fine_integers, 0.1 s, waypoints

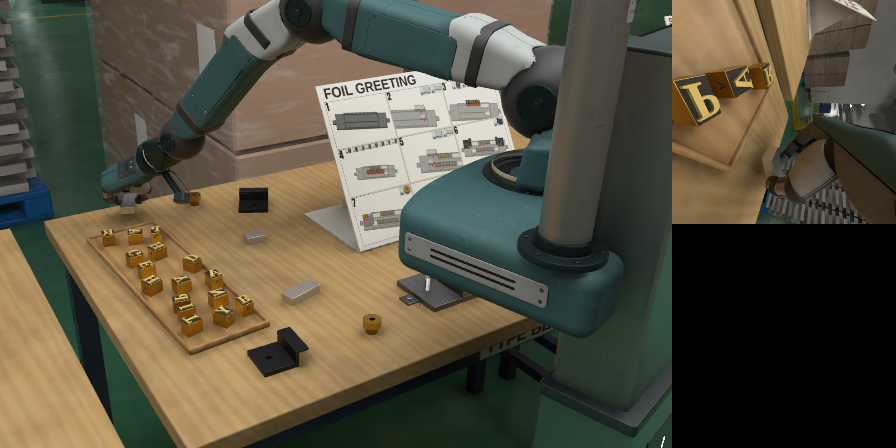R 820 134 886, 55 -40 -73, 59 80 0, 12, tips 15 27 124, 16 64 125, 7 44 67. Base. Camera -330 817 1450, 60 -67 -43, -74 -67 1
81966,13442,88607,7566,22950,-2958,1179,1515,2699,12390,1578,6366,12520,650,4391,6732,0,0,0

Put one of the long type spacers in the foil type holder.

79734,10099,93624,7610,23010,-2954,0,1519,3201,12272,1635,5865,12404,647,4386,6639,99,0,2
